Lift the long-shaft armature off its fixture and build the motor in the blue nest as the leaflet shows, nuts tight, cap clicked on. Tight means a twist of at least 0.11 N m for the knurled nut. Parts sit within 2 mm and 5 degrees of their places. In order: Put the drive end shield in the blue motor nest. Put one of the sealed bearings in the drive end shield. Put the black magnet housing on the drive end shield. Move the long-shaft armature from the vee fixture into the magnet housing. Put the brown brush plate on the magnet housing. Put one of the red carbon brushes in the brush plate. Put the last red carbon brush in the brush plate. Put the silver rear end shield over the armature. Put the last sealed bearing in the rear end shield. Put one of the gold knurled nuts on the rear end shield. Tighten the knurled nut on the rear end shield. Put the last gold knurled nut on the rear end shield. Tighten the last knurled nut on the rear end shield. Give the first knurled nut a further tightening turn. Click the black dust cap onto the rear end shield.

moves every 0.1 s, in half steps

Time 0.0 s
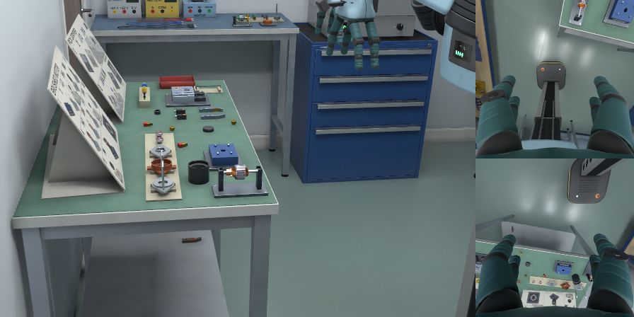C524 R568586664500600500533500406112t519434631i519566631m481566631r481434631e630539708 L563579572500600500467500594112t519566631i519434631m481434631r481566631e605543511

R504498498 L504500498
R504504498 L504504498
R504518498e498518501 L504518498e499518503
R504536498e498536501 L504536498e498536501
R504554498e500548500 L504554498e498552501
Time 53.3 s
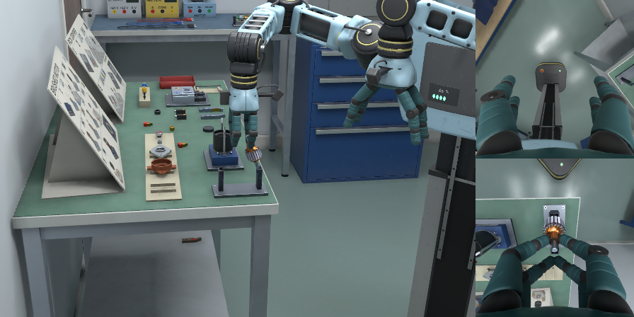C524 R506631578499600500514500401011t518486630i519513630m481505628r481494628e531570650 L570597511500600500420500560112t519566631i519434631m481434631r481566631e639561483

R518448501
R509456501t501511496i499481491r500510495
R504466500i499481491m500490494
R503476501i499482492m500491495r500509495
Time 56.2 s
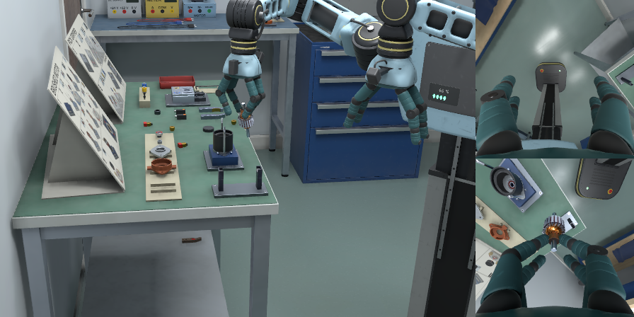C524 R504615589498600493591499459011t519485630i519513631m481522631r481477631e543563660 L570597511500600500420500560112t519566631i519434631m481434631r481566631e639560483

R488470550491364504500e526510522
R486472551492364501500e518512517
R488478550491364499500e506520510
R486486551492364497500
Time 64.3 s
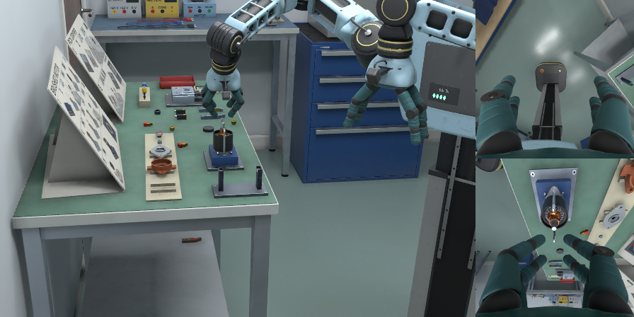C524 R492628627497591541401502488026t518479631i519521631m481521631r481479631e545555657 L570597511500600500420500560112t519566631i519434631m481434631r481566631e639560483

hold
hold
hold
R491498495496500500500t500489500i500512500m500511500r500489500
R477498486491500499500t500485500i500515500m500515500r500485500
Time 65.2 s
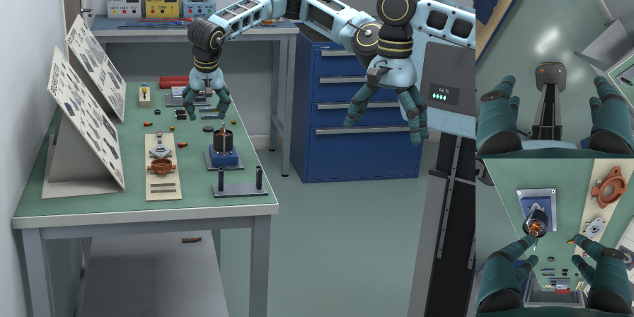C524 R480628620498596528401502487055t518464631i519536631m481536631r481465631e539560655 L570597511500600500420500560112t519566631i519434631m481434631r481566631e639560483

R384524429461496499500
R391554430462496498500
R406584439468496500500
R420600449474498500500
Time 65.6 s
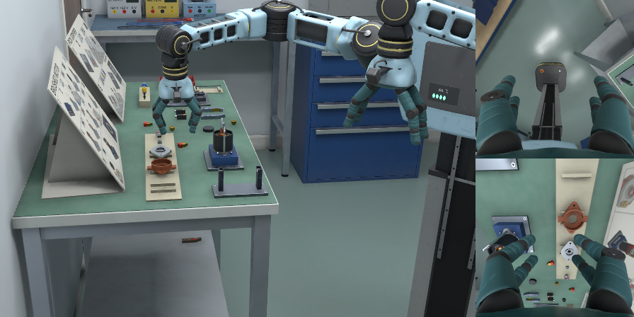C524 R463636609501600509401502486056t518464631i519536631m481536631r481464631e528574647 L570597511500600500420500560112t519566631i519434631m481434631r481566631e639560483

R438596461478498500500
R453580470484500502500
R470558480
R485538489494500502500
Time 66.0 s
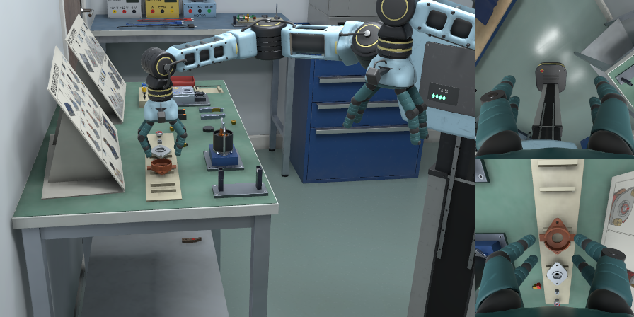C524 R455649604501600501401501485056t518464631i519536631m481536631r481464631e523585639 L570597511500600500420500560112t519566631i519434631m481434631r481566631e639560483

R494524496
R500514500
hold
hold
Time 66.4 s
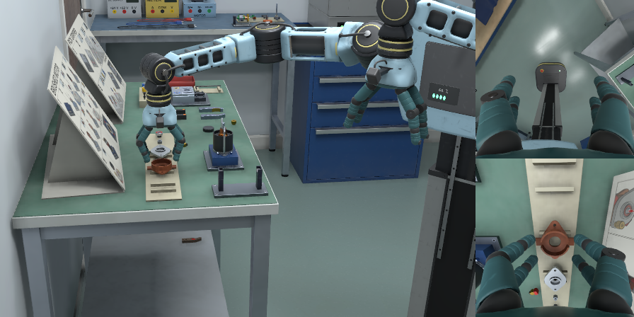C524 R454651603501600500401501485056t518464631i519536631m481536631r481464631e522587638 L570597511500600500420500560112t519566631i519434631m481434631r481566631e639560483

hold
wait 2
R503510501
R503522503
R503530503
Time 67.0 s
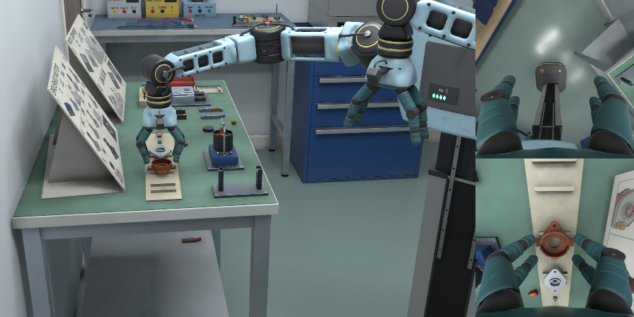C524 R454653603501600500401501485056t518464631i519536631m481536631r481464631e522587637 L570597511500600500420500560112t519566631i519434631m481434631r481566631e639560483

R503528503
R503520503
R503514501
hold
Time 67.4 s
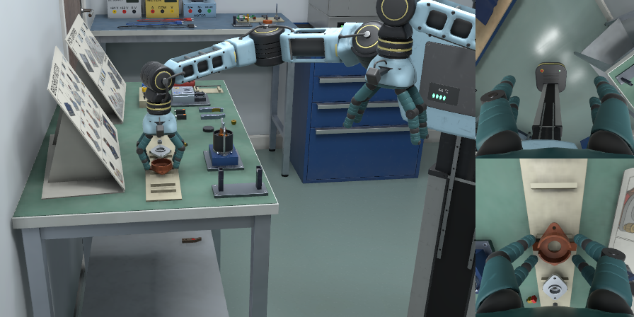C524 R454657604501600500401501485056t518464631i519536631m481536631r481464631e522588637 L570597511500600500420500560112t519566631i519434631m481434631r481566631e639560483

hold
hold
hold
Rt500506500i500494500m500494500r500506500
Rt500512500i500488500m500488500r500512500
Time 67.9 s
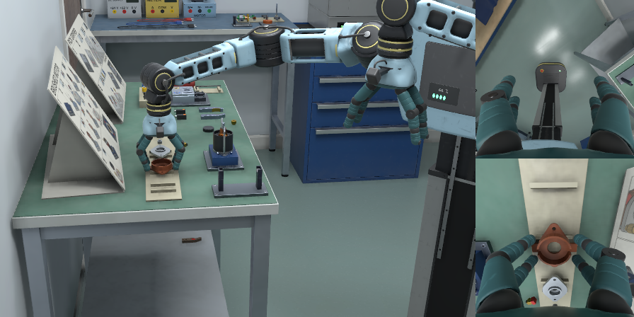C524 R454657604501600500401501485054t518465632i519535631m481536631r481465631e522589637 L570597511500600500420500560112t519566631i519434631m481434631r481566631e639560483

Rt500512500i500488500m500488500r500512500
Rt500503499i500495499m500495499r500505499
Rt500508498i500487497m500487497r500513497
Rt500514495i500478493m500478493r500522493
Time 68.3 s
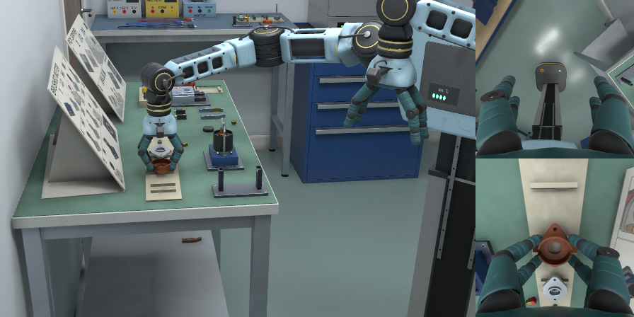C524 R454657604501600500401501485037t518473631i519527631m481527631r481473631e522589637 L570597511500600500420500560112t519566631i519434631m481434631r481566631e639560483

R504496500t500517494i500475491m500475491r500525491
R504486500501502502500t500515495
R505476502m500475491
R503464503r500524492
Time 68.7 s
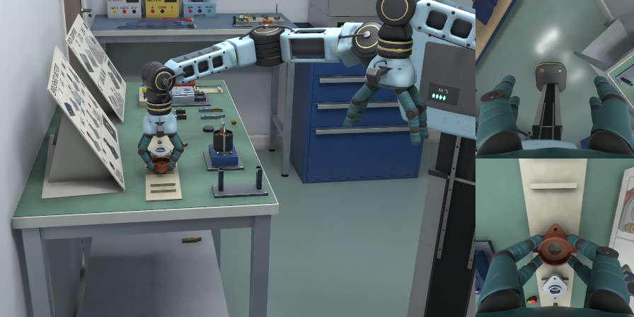C524 R454656603500600500401500486033t519476630i519525631m481526631r481475630e522588637 L570597511500600500420500560112t519566631i519434631m481434631r481566631e639560483

R503458503500500500500
R503462501
R504470500
R504478498
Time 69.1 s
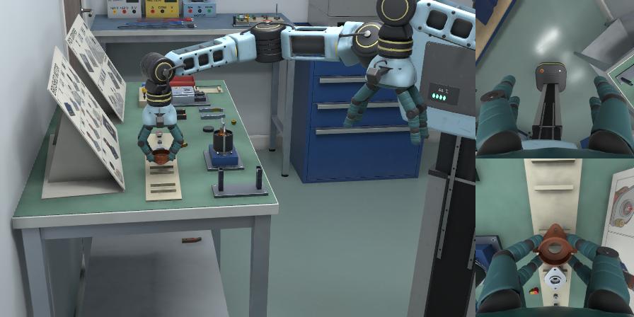C524 R454651604500600500401500486033t519476630i519525631m481526631r481475631e523586638 L570597511500600500420500560112t519566631i519434631m481434631r481566631e639560483

hold
R503490501
hold
hold
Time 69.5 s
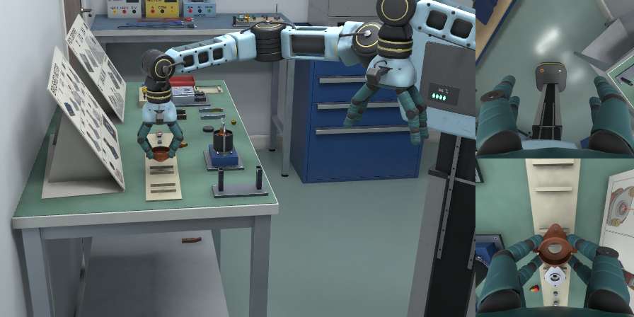C524 R454649604500600500401500486033t519476630i519525631m481526631r481475631e523586638 L570597511500600500420500560112t519566631i519434631m481434631r481566631e639560483

hold
R504498500
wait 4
B496495500
B488487500
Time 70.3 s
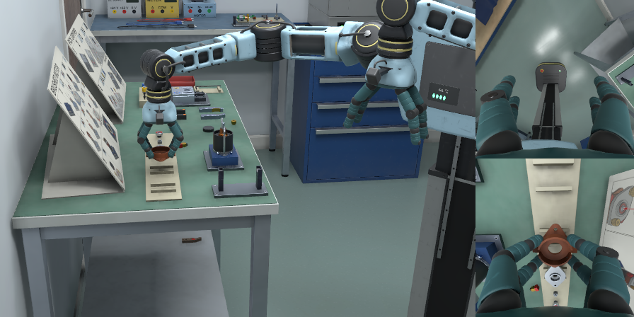C524 R454649604500600500401500486033t519476630i519525631m481526631r481475631e522586639 L570597511500600500420500560112t519566631i519434631m481434631r481566631e639560484

B479477500
B471468500
B464461499
B459456499
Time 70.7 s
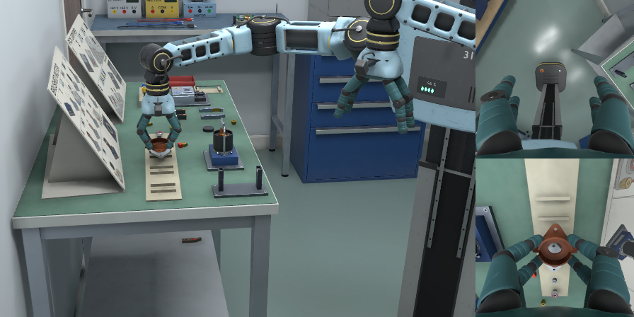C524 R451649621500600500401500486033t519476630i519525631m481526631r481475631e519586656 L567596529500600500420500560112t519566631i519434631m481434631r481566631e636560501

B457453500
B456452500
B457453499
B460456499
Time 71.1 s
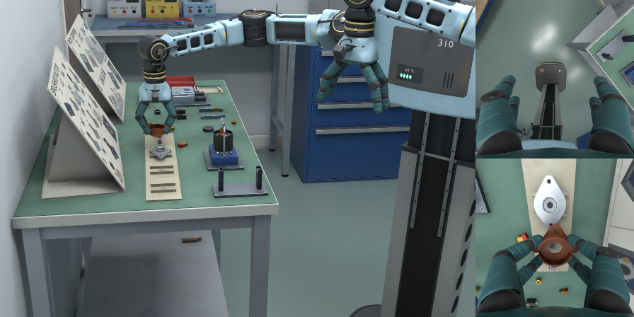C524 R446649648500600500401500486033t519476630i519525631m481526631r481475631e514586682 L561597556500600500420500560112t519566631i519434631m481434631r481566631e631560527

B464461500
Rt500513497 B470468500
B478476500
B487485500
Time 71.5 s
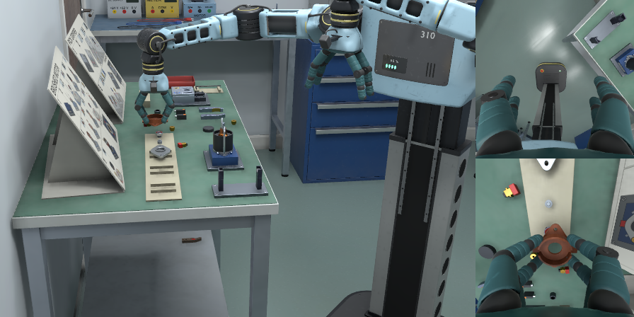C524 R442649668500600500401500486033t519476630i519525631m481526631r481474631e511586701 L558596575500600500420500560112t519566631i519434631m481434631r481566631e627560546

hold
hold
hold
hold
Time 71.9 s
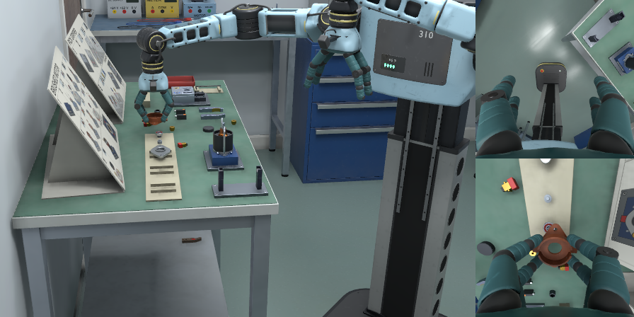C524 R442649668500600500401500486033t519476630i519525631m481526631r481474631e510586703 L558597575500600500420500560112t519566631i519434631m481434631r481566631e627561548

hold
hold
hold
hold
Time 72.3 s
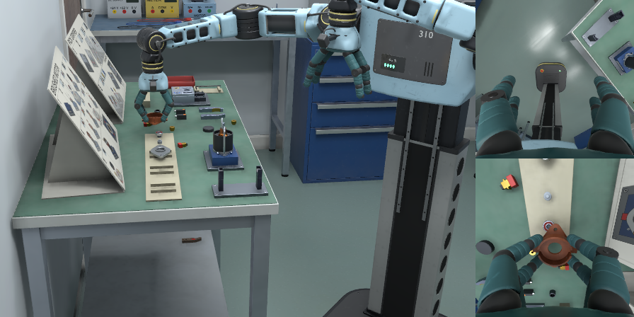C524 R442649669500600500401500486033t519476630i519525631m481526631r481474631e510586703 L557596577500600500420500560112t519566631i519434631m481434631r481566631e627560548

R515490489
R527482480t499513496i501477492m501475491r501525491
R547466463
R568452444
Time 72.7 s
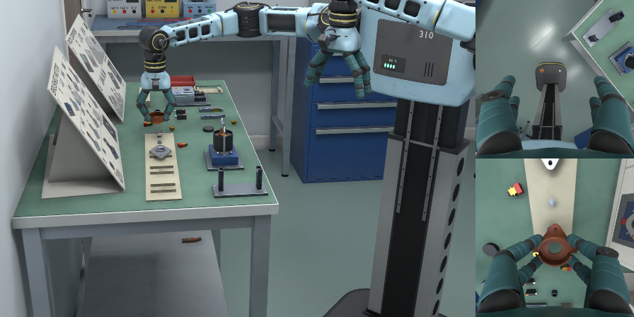C524 R444647666500600500401500486033t519475630i519525631m481526631r481474631e511584705 L557597576500600500420500560112t519566631i519434631m481434631r481566631e627560548

R589436427
R604428412500500500500
R612422404
R616422403500498500500
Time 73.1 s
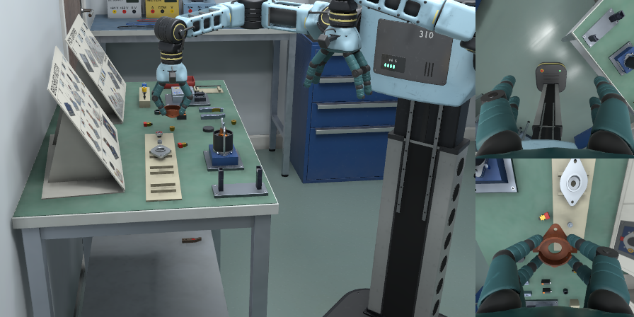C524 R458637654499600501401499486033t519475630i519525631m481526631r481474631e513579708 L558597576500600500420500560112t519566631i519434631m481434631r481566631e627560548

R618434399
R621450396
R626468392502498499500
R624482392i501477492m501475491r501525491
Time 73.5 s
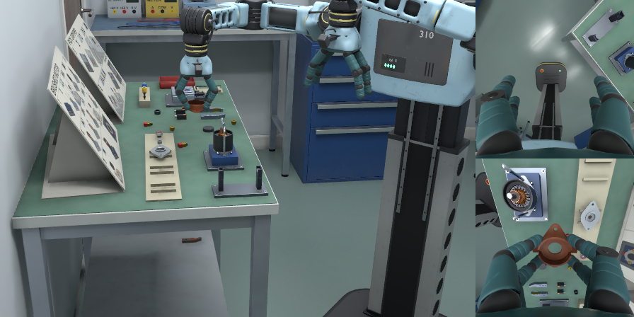C524 R476629638499600501401499485033t519475630i519525631m481526631r481474631e511581706 L557597576500600500420500560112t519566631i519434631m481434631r481566631e626560548

R612494404i501477492m501475491r501525491
R592504423i501477492m501475491r501525491
R561514449i501477492m501475491r501525491
R537520474i501477492m501475491r501525491 L503498503
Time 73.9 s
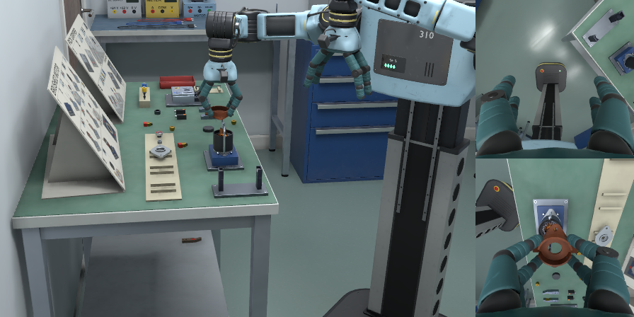C524 R491629625499600502401499485033t519475630i519525631m481526631r481474631e508589697 L557597576500600500420500560112t519566631i519434631m481434631r481566631e626560548

R517520489i501477492m501475491r501525491
R509516496i501477492m501475491r501525491
Ri501477492m501475491r501525491
Ri501477492m501475491r501525491
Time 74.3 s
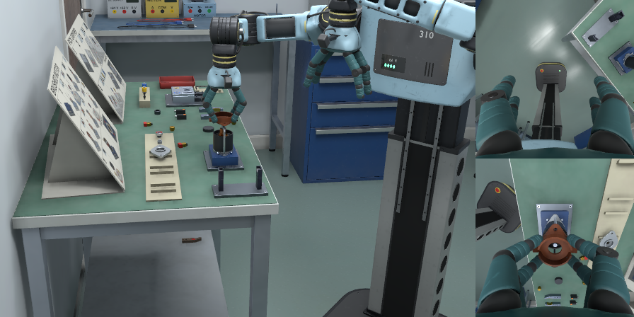C524 R493632624499600502401499485033t519475630i519525631m481526631r481474631e508591697 L557596576500600500420500560112t519566631i519434631m481434631r481566631e626560548

Ri501477492m501475491r501525491
Ri501477492m501475491r501525491
Ri501477492m501475491r501525491
Ri501477492m501475491r501525491
Ri501477492m501475491r501525491
Ri501477492m501475491r501525491
Ri501477492m501475491r501525491
Ri501477492m501475491r501525491
Ri502477492m501475491r501525491
R503502501i502477492m502475491r502525491
R502506499499500498500i502477492m502475491r502525491
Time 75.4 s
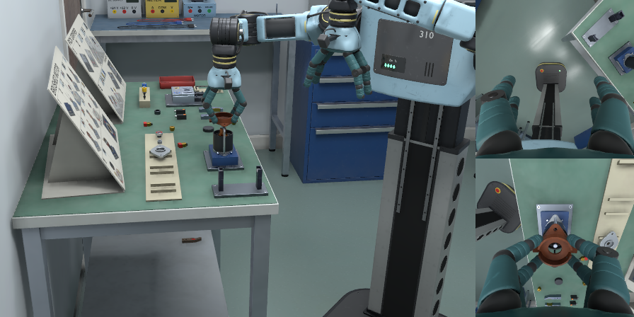C524 R493633623499600502401500485033t519475630i519525631m481526631r481474631e508591697 L557596576500600500420500560112t519566631i519434631m481434631r481566631e626560548

R502508499i502477492m502475491r502525491
R502506499i502477492m502475491r502525491
Ri502477492m502475491r502525491
Ri502477492m502475491r502525491
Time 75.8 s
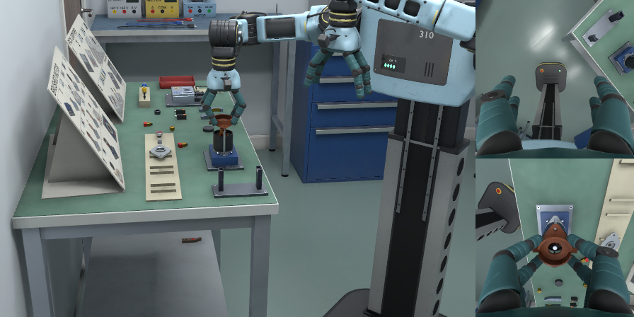C524 R493634623500600501401500485033t519475630i519525631m481526631r481474631e508591697 L557596576500600500420500560112t519566631i519434631m481434631r481566631e626560548

Ri502477492m502475491r502525491
Ri502477492m502475491r502525491
Ri502477492m502475491r502525491
Ri502477492m502475491r502525491
Ri502477492m502475491r502525491
Ri502477492m502475491r502525491
Ri502477492m502475491r502525491
Ri502477492m502475491r502525491
R503500501i502477492m502475491r502525491
R503512501t500513497i502477492m502475491r502525491
R503524501i502477492m502475491r502525491
R503532501i502477492m502475491r502525491
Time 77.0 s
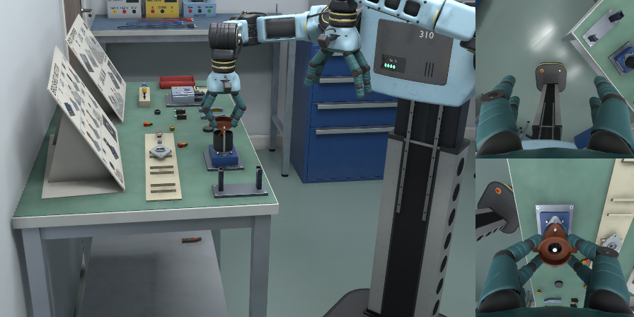C524 R493636623500600501401501485033t519476631i519525631m481526631r481474631e508591697 L557596576500600500420500560112t519566631i519434631m481434631r481566631e626560548

R503532501i502477492m502475491r502525491
R503526501498500501500i502477492m502475491r502525491
R503518501i502477492m502475491r502525491
R503510501i502477492m502475491r502525491
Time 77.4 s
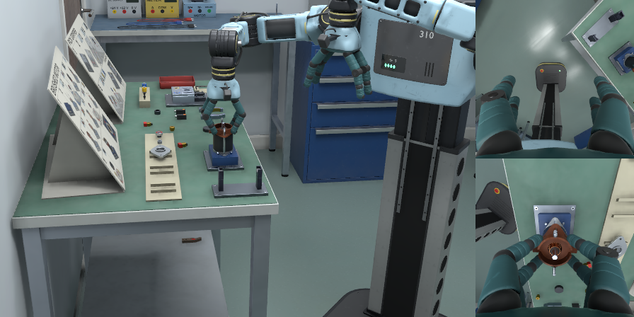C524 R493640623500600501401500484033t519475631i519525631m481526631r481474631e508592698 L557596576500600500420500560112t519566631i519434631m481434631r481566631e626560548

Ri502477492m502475491r502525491
Ri502477492m502475491r502525491
Ri502477492m502475491r502525491
Ri502477492m502475491r502525491
Ri502477492m502475491r502525491
Rt499510498i502482495m502481494r502519494
Rt500503499i501494498m501493498r501507498
Rt500499500i500501500m500501500r500499500
Rt500497500i500503500m500503500r500497500
Rt500495500i500505500m500505500r500495500
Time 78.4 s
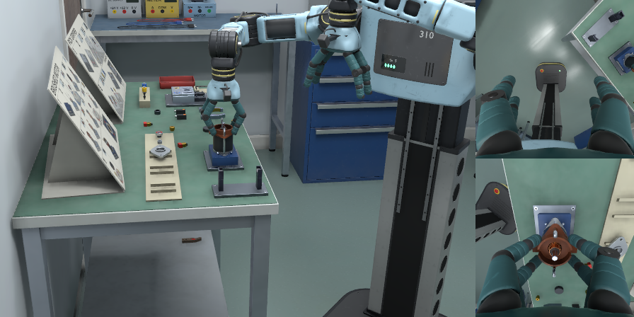C524 R493640623500600501401500485039t519473631i519528631m481528631r481472631e508591698 L557596576500600500420500560112t519566631i519434631m481434631r481566631e626560548

Rt500494500i500505500m500505500r500495500
Ri500505500
R504498500t500498500i500502500m500502500r500498500
R504496500
R504488500
